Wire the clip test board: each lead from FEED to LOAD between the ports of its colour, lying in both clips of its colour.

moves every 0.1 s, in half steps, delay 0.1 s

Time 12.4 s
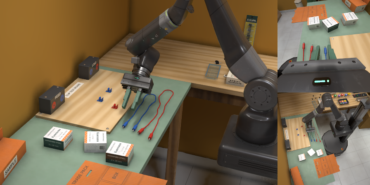C527 R501704613472559424406500535026e557587629

R497524501
R499518502
hold
hold
hold
R501486496
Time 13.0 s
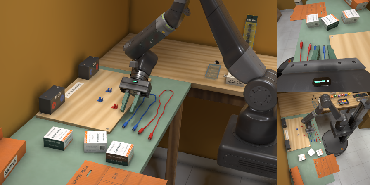C527 R500708613473559424406500534026e554590631

R500476494
R499480496
R500496500502502501500
R501512503
R503520503500502500500
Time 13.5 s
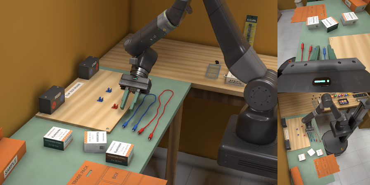C527 R500705612472560425406500534026e556588629

R504514501
hold
R503498499
hold
R501502498
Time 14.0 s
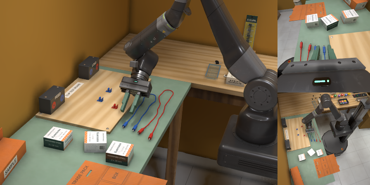C527 R500707613472560425406500535026e554590630

R498516493
R496530486500498500500
R497540484
R497542484
R499534489
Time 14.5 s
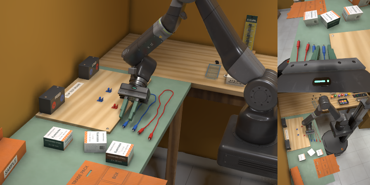C527 R499716610473560425406500534026e548595631

R501522496
R502510501
hold
hold
R501500498500500500474
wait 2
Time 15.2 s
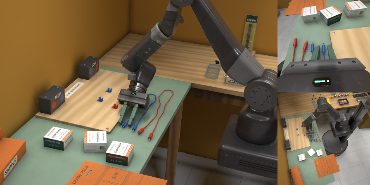C527 R499719609472560425406500534026e546597632

hold
hold
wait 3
R501478503
R499456508
R495432515499506502500
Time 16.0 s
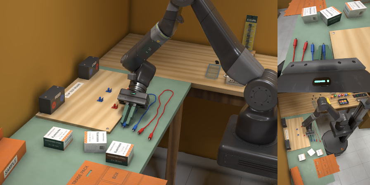C527 R499716610472560425406500534010e549594631

R488422523499514502500
R476430534500522500500
R460448544500528500500
R442466555500534500500
R435480563500538500500
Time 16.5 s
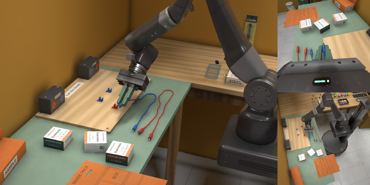C527 R493700617461560430412500548010e559586629

R435486569500542500500
R440488575499546502500
R450490583499550502500
R463494587502554501500
R477498591502554501500
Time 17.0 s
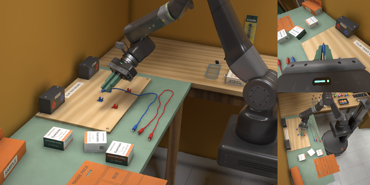C527 R477697637437559449438501578010e560586633

R488500595502552501500
R498502598500550500500
R508504597500548500500
R520506595502546501500
R526508595502544501500
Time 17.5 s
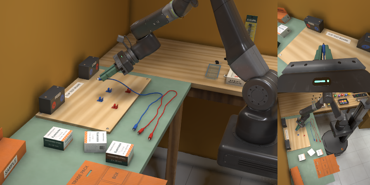C527 R474697665420559487484500599010e565586638

R526508595500540500500
R522510593501538498500
R511514590501538498500
R497522581500536500500
R474534567502528501500
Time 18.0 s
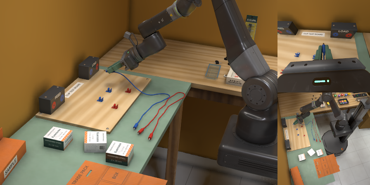C527 R479701690422560517521500598010e565589645

R458540552502518501500
R455536534
R465524518
R482512505
hold
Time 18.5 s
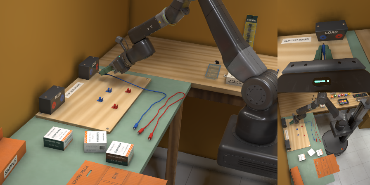C527 R469710701424559526532500595010e556598650

R501498498
hold
hold
hold
R489496503500502500500
R475496507
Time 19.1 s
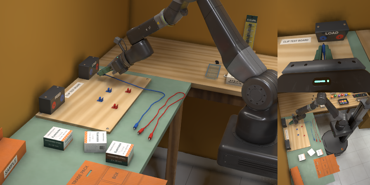C527 R469710701424559526532500595010e556598650

R473498506
R477498505
R484498505
R484498505
R481498506
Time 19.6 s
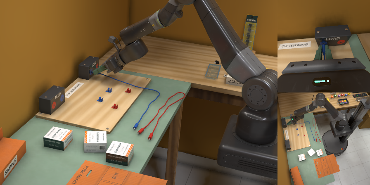C527 R463710703424560526532500595010e552601649

R479498508
R479498506
hold
R493498502
R498498499
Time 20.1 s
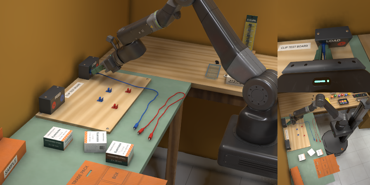C527 R461710704425560526532500595010e551602648

R503498499
R504498499
hold
hold
R503498497500500500514
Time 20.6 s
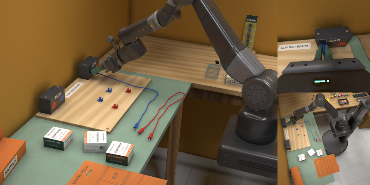C527 R461710704424559526532500595010e552601649

hold
hold
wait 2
R503496499
R503496499
R513484494
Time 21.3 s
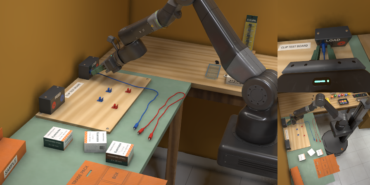C527 R462710704424560526532500595024e552601649

R526468485
R540458467500490500500
R546456448500478500500
R549460428500468500500
R546468410500460500500
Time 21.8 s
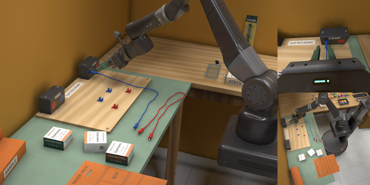C527 R471701695422559518522500597024e562591645

R544476403501450498500
R542480402501442498500
R542486404500438500500
R544494405498436499500
R544500403498434499500
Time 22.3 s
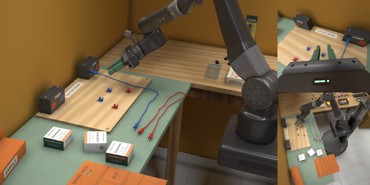C527 R481696673421560484480499598024e568585642

R547504400500434500500
R548510398501436498500
R548514398501438498500
R547520400498442499500
R547524400498448499500
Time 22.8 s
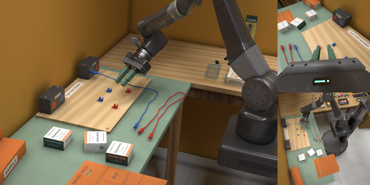C527 R493697647443561444429499571024e566586640

R547526402501454498500
R549528402501458498500
R545532405500464500500
R543532413500470500500
R535524431500482500500
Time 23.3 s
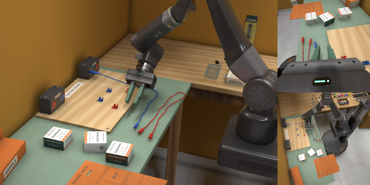C527 R506706619472561425406500534024e557588632

R524516453
R512508477
hold
hold
hold
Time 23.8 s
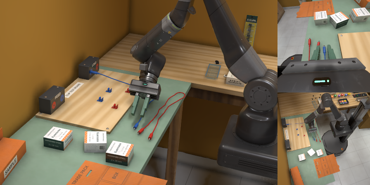C527 R510709610476561424404500529024e556588630

hold
R500514494500498500500
R498528487
R497536484
R498536487
R500530494
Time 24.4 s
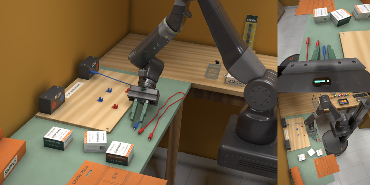C527 R509716608477561424404500528024e551593631

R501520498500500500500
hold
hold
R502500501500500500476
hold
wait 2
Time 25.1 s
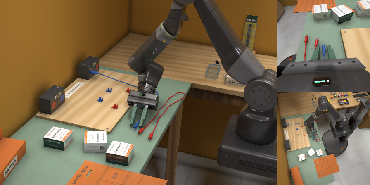C527 R509719608477560423404500528024e549595632

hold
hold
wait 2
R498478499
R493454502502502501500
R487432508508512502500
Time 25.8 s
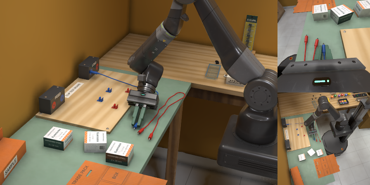C527 R509716608477560424404500529011e552592630

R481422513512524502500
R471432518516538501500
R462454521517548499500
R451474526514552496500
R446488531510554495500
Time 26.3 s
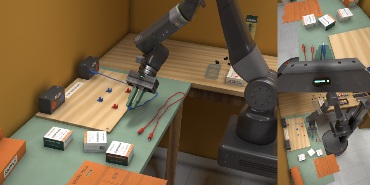C527 R501700613457569442417495556011e568578620

R444496530508554496500
R444498530506554500500
R444498530504556501500
R444498530501556503500
R443500528499556504500
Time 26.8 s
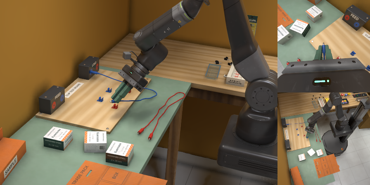C527 R487699620438573470450493587011e569577616

R441502527498554506500
R438502528497554510500
R436502530496554511500
R431510530496554513500
R425516530495550515500
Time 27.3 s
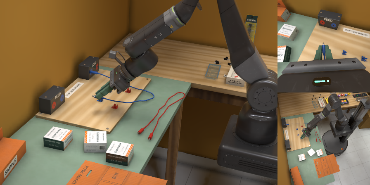C527 R469700629426567506504495600011e559582610

R418530532495540515500
R419536530496530511500
R434534523499516508500
R457524516
R479512506500500500500
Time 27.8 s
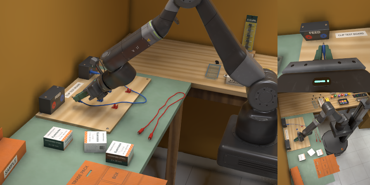C527 R449709636424560526532500595011e543594610

R495502503
hold
hold
hold
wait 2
R503500503
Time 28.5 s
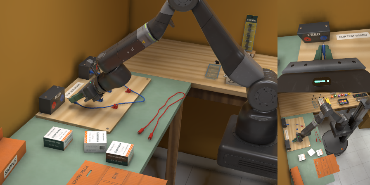C527 R447710637425561526532500595011e543595611

hold
R502498501
hold
hold
R495498503
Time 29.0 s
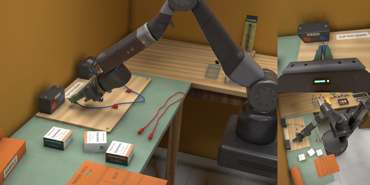C527 R447710637425561526532500595011e543595611

R487498506
R480498508
R479496508
R481496506
R483496507
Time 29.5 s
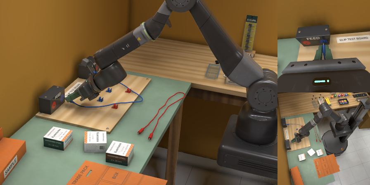C527 R442710639425561526532500595011e541597615

R484498505
R481496506
R477496507
R472492510
hold
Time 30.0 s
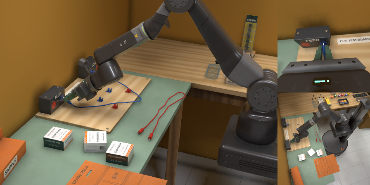C527 R441711639426562526532500595011e540598618

hold
R488488505
R493488502
R496490501
R498492499
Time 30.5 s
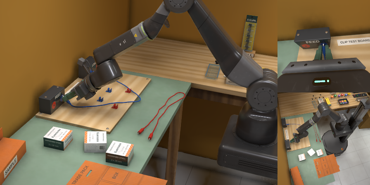C527 R440710640425561525532500595011e540598618

R500494500
hold
hold
R493496502
R486498504
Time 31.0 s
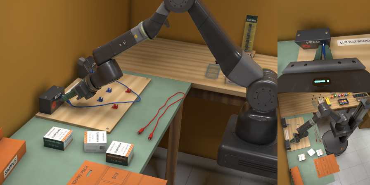C527 R440710640425561526532500595011e540598617

R481496506
R477496507
R477494507
R481494506
R491494503
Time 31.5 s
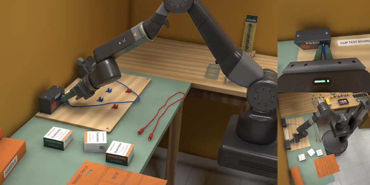C527 R439710640426562526532500595011e540599619

R500492500
R504494499
R507496498
hold
hold
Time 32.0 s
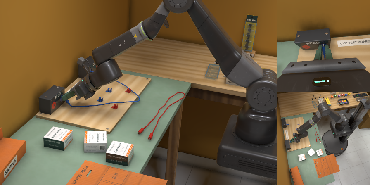C527 R439709640425560526532500595011e540598617

hold
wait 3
R503500499
hold
hold
hold
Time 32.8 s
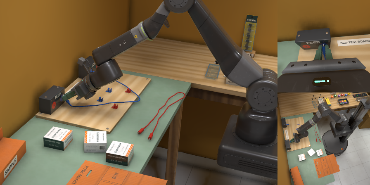C527 R440710640425561526532500595011e541598617

R497498501
R493498502
R491500503
R488498505
R483498507
